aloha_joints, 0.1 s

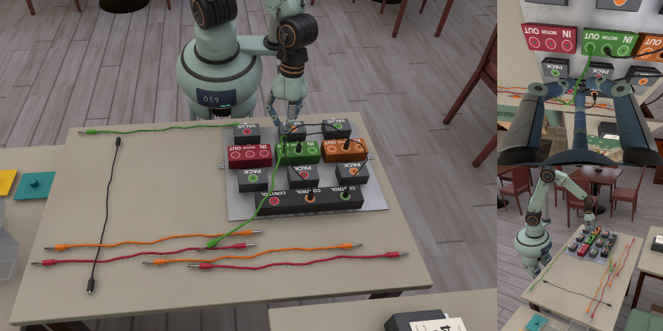R joints -34 13 115 -18 41 -25, 383 223 189, 16 -4 -99, 32 95 1, 20, tips 0 -18 146, 16 9 146, -15 9 147. Torso joints 283. Base. Camera 1131 138 884, -65 -1 -76, -3 100 1
[-0.593, 0.230, 2.004, -0.306, 0.709, -0.433, 0.14, 0.000, -0.018, 0.146, 0.016, 0.009, 0.146, -0.015, 0.009, 0.147, 0.283, 0.000, 0.000, 0.000]

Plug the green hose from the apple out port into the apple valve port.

[-0.564, 0.252, 1.965, -0.403, 0.725, -0.656, 0.14, 0.000, -0.018, 0.146, 0.016, 0.010, 0.147, -0.015, 0.009, 0.147, 0.283, 0.000, 0.000, 0.000]
